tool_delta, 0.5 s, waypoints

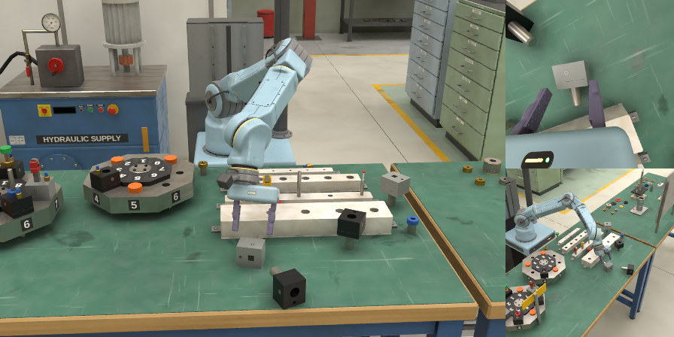R -31 582 1031, -10 87 -49, -98 -2 18, 61. Base. Camera 655, 0 40 92, 100 0 0

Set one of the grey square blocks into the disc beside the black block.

R503496552499500501500 B500500500
